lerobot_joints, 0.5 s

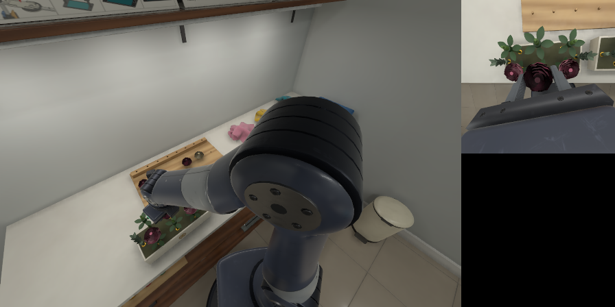R joints -56 19 108 -5 35 12, 301 333 218, 21 22 -95, 73 -68 0, 53. Torso joints 548. Base. Camera 20 145 774, 69 -8 -72, -11 -99 0
{"j1.pos": -55.7, "j2.pos": 19.1, "j3.pos": 107.7, "j4.pos": -5.0, "j5.pos": 35.5, "j6.pos": 12.2, "grip.pos": 48, "t1.pos": 547.5, "forward.pos": 0.0, "left.pos": 0.0, "turn_left.pos": 0.0}

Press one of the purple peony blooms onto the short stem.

{"j1.pos": -55.7, "j2.pos": 24.4, "j3.pos": 110.2, "j4.pos": -6.2, "j5.pos": 27.8, "j6.pos": 13.7, "grip.pos": 39, "t1.pos": 547.6, "forward.pos": 0.1, "left.pos": -0.1, "turn_left.pos": 0.0}
